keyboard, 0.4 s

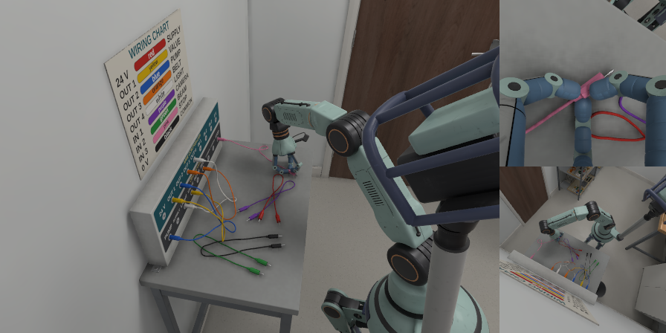R 139 826 952, 24 94 -24, -30 -16 -94, 10, tips 0 -11 132, 14 8 128, -10 6 132. Base. Camera 829, -1 64 77, 100 2 0

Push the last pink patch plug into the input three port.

> d2 r34 s2 x10 thumb 0 0 1 index 3 2 3 middle -1 0 1
